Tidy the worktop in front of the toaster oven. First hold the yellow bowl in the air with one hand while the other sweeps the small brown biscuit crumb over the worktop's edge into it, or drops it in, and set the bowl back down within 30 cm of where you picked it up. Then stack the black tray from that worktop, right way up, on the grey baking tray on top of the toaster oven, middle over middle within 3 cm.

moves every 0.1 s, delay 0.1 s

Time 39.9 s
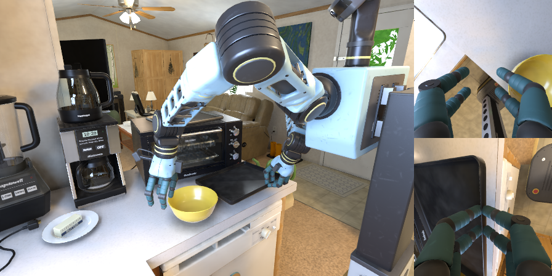C517 R563610461476591533553541426000t519492630i519506629m481506629r481493631e603530510 L464588395485599503519500598040t518528631i519472631m481472631r481528631e514493343

R506433494487504494500
R505428494491504496500
R504426495495503498500
R504425496498503499500
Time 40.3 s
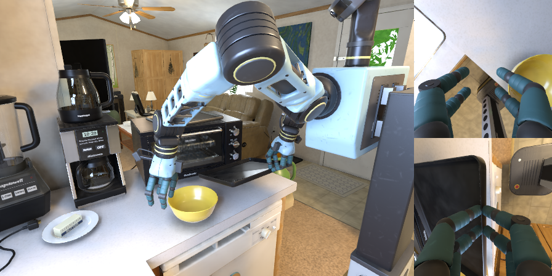C517 R565590459485597521552526418000t519492630i519506629m481506629r481493631e607522515 L464588395485599503519500598040t518528631i519472631m481472631r481528631e514493343

R504425497500502501500
R503425498502501502500e501463498
R503425499e503451494
R502424500503500502500e507440491
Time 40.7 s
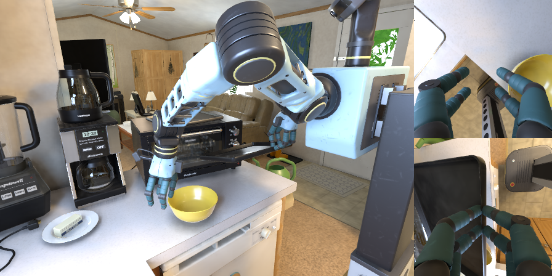C517 R566570458486597520550524417000t519492630i519506629m481506629r481493631e608515516 L464588395485599503519500598040t518528631i519472631m481472631r481528631e514493343

R502424500504500503500t500529480i500464472m500463470r500541463e511438489
R498426503505500503500e515440488
R491432509506499504500e517447487
R478450522507498506500e515464492
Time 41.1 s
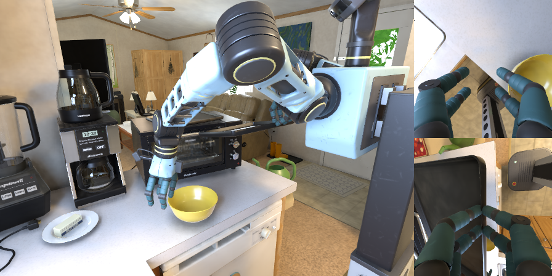C517 R565544459484596523550528418000t519493630i519506629m481506629r481493631e612493512 L464588395485599503519500598040t518528631i519472631m481472631r481528631e514493343

R466470534508496507500e511482498
R457489544509496508500e506497502
R453501549510495508500e502504504
R451507551510496508500e499508504
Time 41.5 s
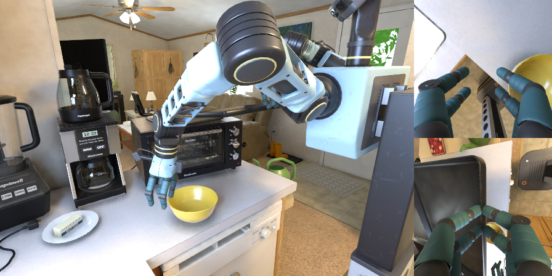C517 R554535469478593530551537422000t519493630i519506629m481506629r481493631e615489512 L464588395485599503519500598040t518528631i519472631m481472631r481528631e514493343

R451510552509496507500e496510503
R451511551508497506500e494512502
R451512551507498506500
R450513551i500465473m500463471r500541462
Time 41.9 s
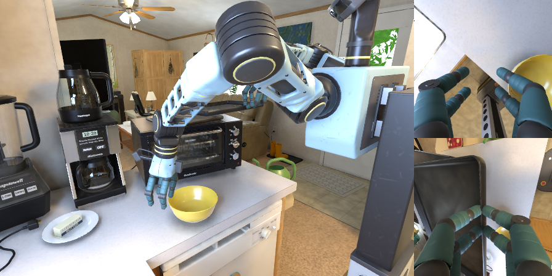C517 R538538486472589536552546428000t519493630i519506629m481506629r481493631e613493513 L464588395484599503519500598040t518528631i519472631m481472631r481528631e514493343

R450513552504499504500
R450514552503499504500
R450514552
R451514552503500503500
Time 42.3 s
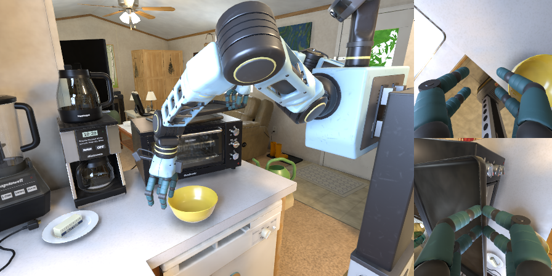C517 R521542502470587538552549430000t519493630i519506629m481506629r481493631e608499511 L464588395484599503519500598040t518528631i519472631m481472631r481528631e514493343

R452514550503500503500
R457512545
R465510537503500503500
R478507525
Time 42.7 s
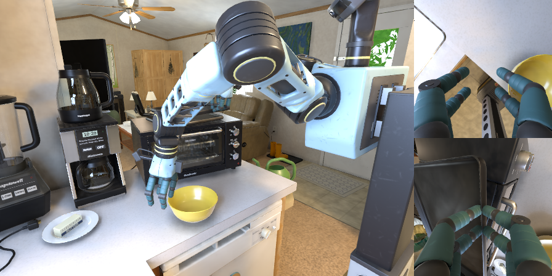C517 R508546516469587539552550430000t519492630i519506629m481506629r481493631e601504506 L464588395484599503519500598040t518528631i519472631m481472631r481528631e515493343

R489503513
R497501505502500503500
Ri500465474r500541461
hold
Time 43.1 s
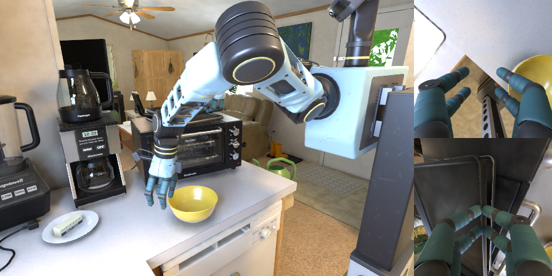C517 R502548522469586540551551431000t519493630i519506629m481506629r481493631e596507502 L464588395485599503519500598040t518528631i519472631m481472631r481528631e515492343

hold
R502502501500500500500
R502505502500500497500
R503507503500500495500
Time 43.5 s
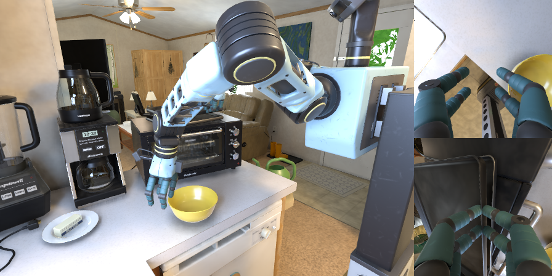C517 R502549522468586540551551431000t519493630i519506629m481506629r481493631e596507502 L464588395485599503519500598040t518528631i519472631m481472631r481528631e515493343

R503507502500500495500
R500505502
R496503502
R494501502i500465475m500464472r500541460
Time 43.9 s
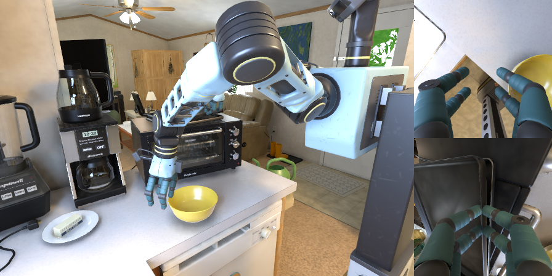C517 R502551523474588540554547431000t519492630i519506629m481506630r481493631e593508498 L464588395485599503519500598040t518528631i519472631m481472631r481528631e515493343

R494501501
R497504501500500503500
R500507500499500504500
R503508500499500505500
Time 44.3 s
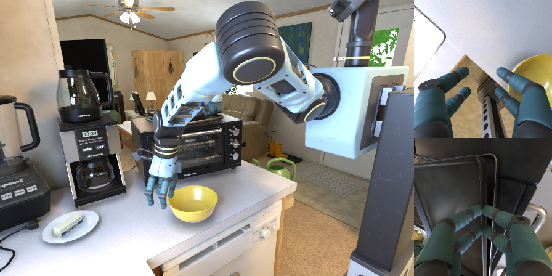C517 R499553524474588539554547430000t519493630i519506629m481506629r481493631e591510495 L464588395485599503519500598040t518528631i519472631m481472631r481528631e515493343

R504508500500500504500
R505505500
hold
hold
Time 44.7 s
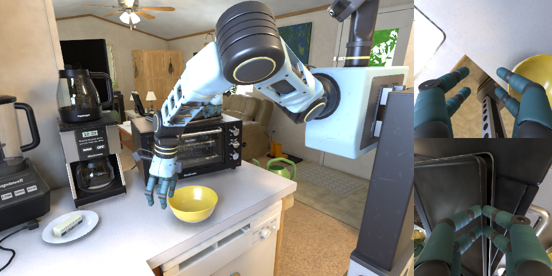C517 R500556524471588539553548430000t519493630i519506629m481506629r481493631e593511498 L464588395485599503519500598040t518528631i519472631m481472631r481528631e515493343

hold
R502498499
Rt500529479r500542459
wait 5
R502498499500500501500t500516491i500481490m500480489r500526483
Rt500501500i500501500m500499500r500499500
Rt500498500i500502500m500502500r500498500
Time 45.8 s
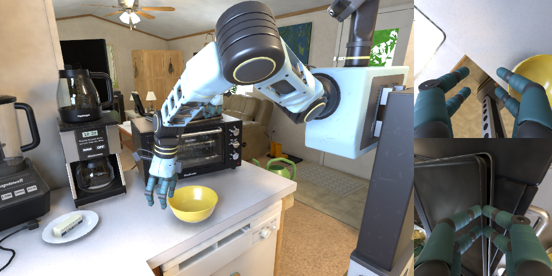C517 R500556524471588539553548430000t519492630i519506629m481506630r481493631e593511498 L464588395485599503519500598040t518528631i519472631m481472631r481528631e515493343

Rt500496500i500504500m500504500r500496500
R503499500t500491499i500509500m500510500r500491499
Rt500491500i500509501
Ri500508501m500508501r500493500
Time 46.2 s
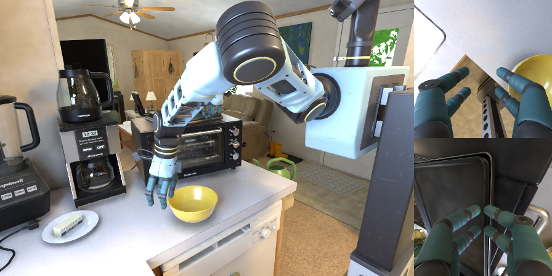C517 R500555524471588539552548430011t519485630i519513630m481513630r481486631e593511499 L464588395485599503519500598040t518528631i519472631m481472631r481528631e515493343

hold
R503493499t500497500i500504500m500504500r500497500
R504482497i500503500m500503500
R507470492t500491500i500509500m500509500r500491500
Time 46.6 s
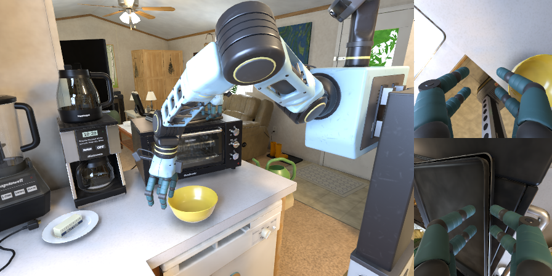C517 R500555524471587539552548430022t519481631i519519631m481519631r481481631e593511499 L464588395485599503519500598040t518528631i519472631m481472631r481528631e514493343

R511462484
R516459472e508474504
R521459460i500503500e511472505
R523464455e511473504
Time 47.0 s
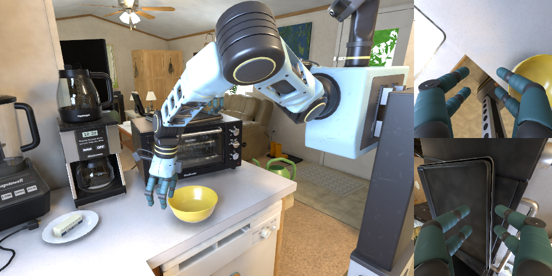C517 R503543518470587539552549430039t519472631i519527631m481527631r481473631e596503501 L464588395485599503519500598040t518528631i519472631m481472631r481528631e515493343

R522470457
R518479467
R511487480
R506494491
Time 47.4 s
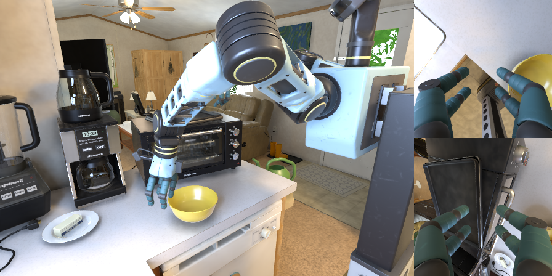C517 R508535507470587539552549430040t519472631i519527631m481528631r481472631e599498502 L464588395485599503519500598040t518528631i519472631m481472631r481528631e514493343

hold
hold
hold
R503499499
